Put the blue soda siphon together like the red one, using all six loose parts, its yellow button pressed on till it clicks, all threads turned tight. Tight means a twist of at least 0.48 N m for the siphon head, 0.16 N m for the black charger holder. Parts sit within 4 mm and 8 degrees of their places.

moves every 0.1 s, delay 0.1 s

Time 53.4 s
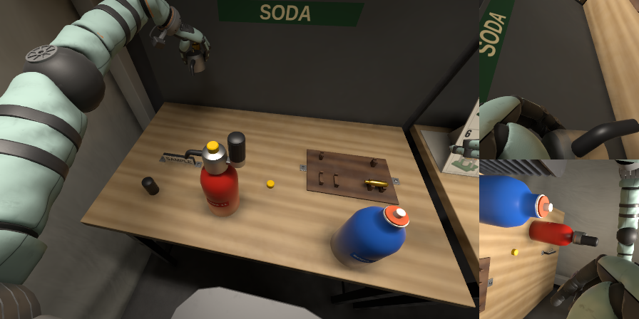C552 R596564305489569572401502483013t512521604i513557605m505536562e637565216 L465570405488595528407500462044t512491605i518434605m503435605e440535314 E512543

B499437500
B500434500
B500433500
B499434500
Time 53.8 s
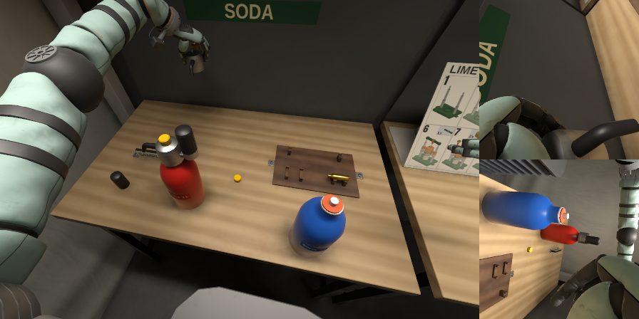C552 R596564306489569572401503483013t512521604i513557605m505536562e637565216 L465570405488595528407500462044t512491605i518434605m503435605e440535314 E512543

B499436500
B500439499
B500444499
B500451500
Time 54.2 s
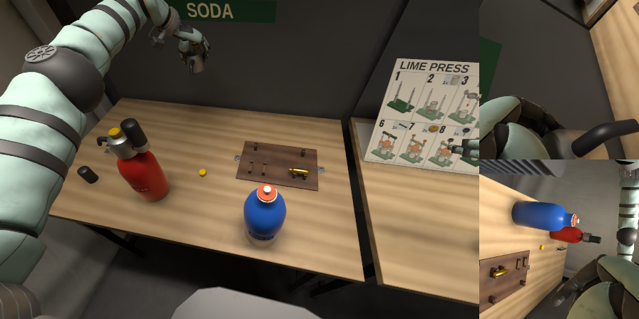C552 R596564306489568572401502483013t512521604i513557605m505536562e636565216 L464570405488595529407500462044t512491605i518434605m503435605e439535314 E512543

B500459500
B500468500
B500477500
B500487500
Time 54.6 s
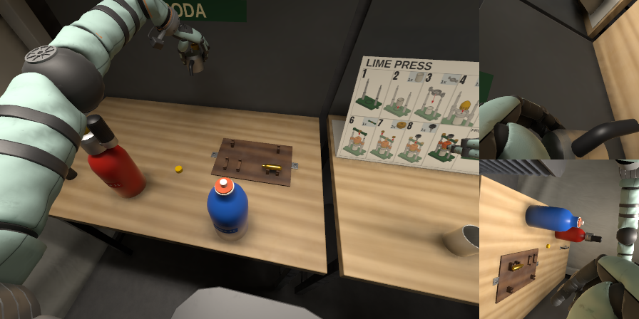C552 R595564306489568572401502483013t512521604i513557605m505536562e633565217 L464570405488595528407500462044t512491605i518434605m503435605e436535315 E512543

hold
hold
B500500500
Rt500498501i499504501m500500503
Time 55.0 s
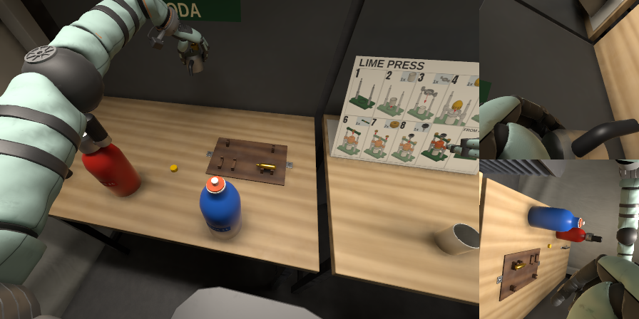C552 R595564306489568572401502483013t512521604i513557605m505536562e633565217 L464571405488595528407500462044t512491605i518434605m503435605e436535315 E512543

Rt500490502i500513502m499502514
Rt500479501i500523501m498518534
Rt501476499i504525498m498538539
Rt501478497i502518497m498546528
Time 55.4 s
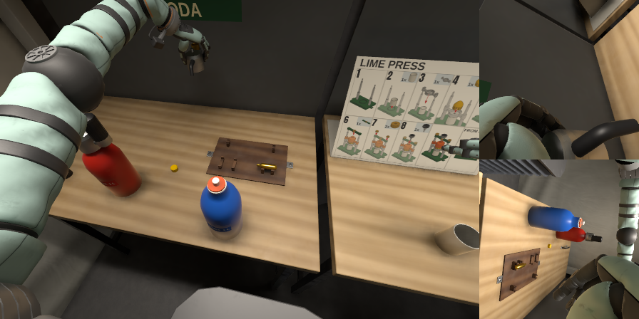C552 R596564306489568572401502483040t512507606i513575607m504543587e633565217 L465570405488595528407500462044t512491605i518434605m503435605e436535315 E512543

Ri504509497m500536510
Rm500521500
hold
hold
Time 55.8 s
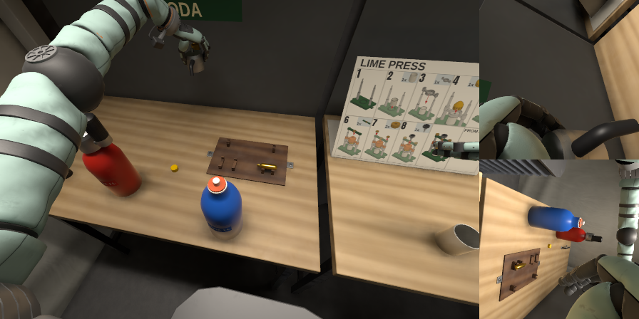C552 R596564306489569572401502483080t513490603i517586605m503585606e634565217 L465570405488595528407500462044t512491605i518434605m503435605e437535315 E512543

R493500497502498501500 L500498495
R485503495504495503500 L500497493501501500500
R473507493507490505500 L500496486501504500500
R461511491510485508500 L502495478501507499500
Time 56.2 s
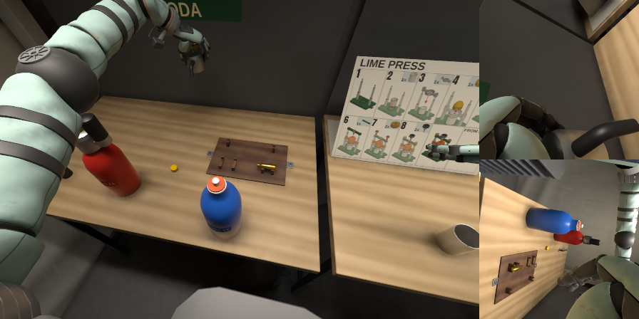C552 R591566304483565574403500478080t513490603i517585605m503589605e632571217 L465570404488595529407500463044t512491605i518434605m503435605e429535313 E512543

R453514489512482510500 L505494467501511499500
R448515488513480510500 L507493456501515499500
R446516488514479511500 L508492447501519500500t504466491
R446516488514479511500 L510490442501521500500
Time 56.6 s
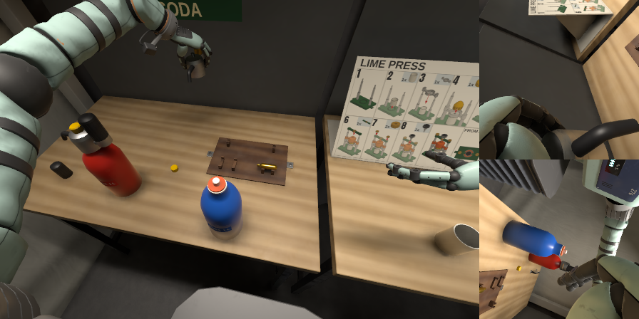C552 R573571301458549576411494455080t513490603i517585605m503589605e625585219 L467569391494594532403501478044t512491605i518434605m503435605e416534309 E512543

R447516489513480511500 L511490439500522500500
R447517489513481510500 L511490438500522500500
R446517490512482509500 L511490439500522500500
R446516490510484508500 L511490440500522500500
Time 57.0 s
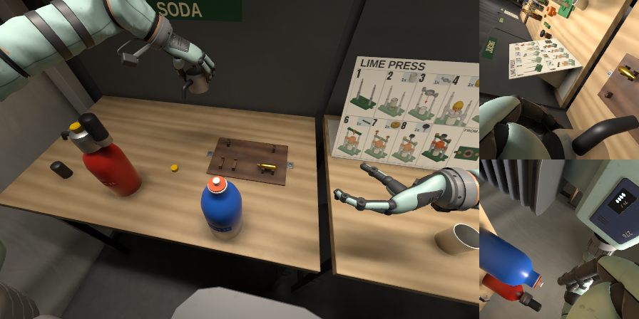C552 R545579296427522565433493426080t513490603i517585605m503589605e606606226 L473565363505594535401500513044t514491605i518434605m503435605e399532299 E512543

R446516490509486507500 L512490440499521500500
R446516490508488506500 L512490439499519501500
R448516493506490505500 L512490439499518501500
R451515497505492503500 L512490439498517500500t501466491
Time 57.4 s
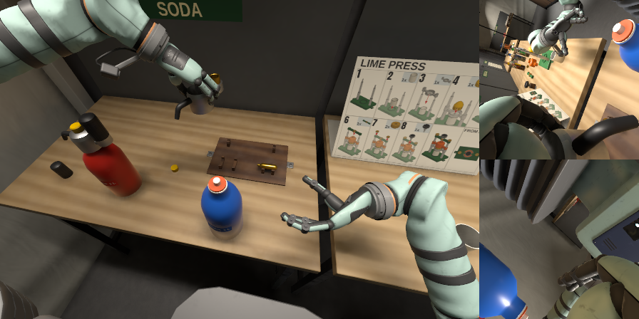C552 R520586291414505550450497414080t513490603i517585605m503589605e589615230 L479561337514594532409499542044t514491605i518434605m503435605e393530293 E512543

R459513501503495502500e466509510 L512492439498515500500
R469511505501498501500 L513494440498513501500
R480508505 L512501445498511501500
R489504503500500499500 L511510453498509500500
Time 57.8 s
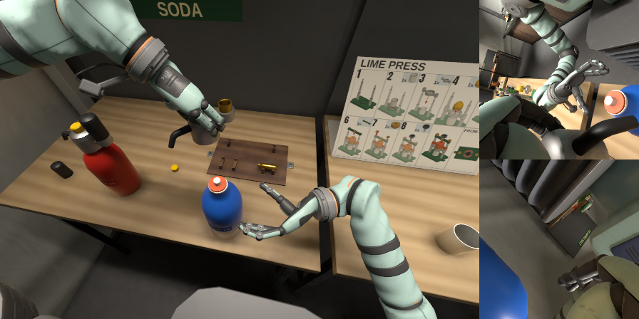C552 R503592293410499544456500410080t513490603i517585605m503589605e577618234 L484559311519594527420499560044t514491605i518434605m503435605e392528291 E512543

R496501501 L508515467498506500500
L505516482498503500500
L502513492
L501509497
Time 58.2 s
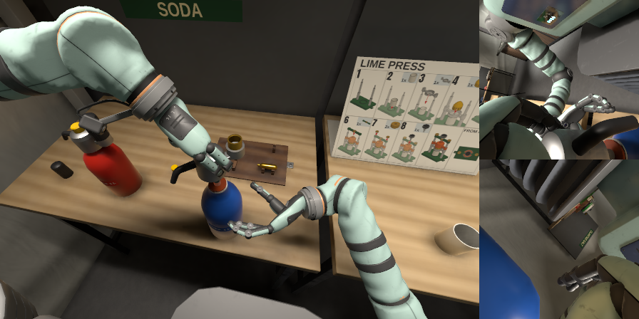C552 R501593293410500544456500410080t513490603i517585605m503589605e576618235 L487566300520595524424500565044t514491605i518434605m503435605e391530292 E512543

L501504498t500466491
hold
hold
hold
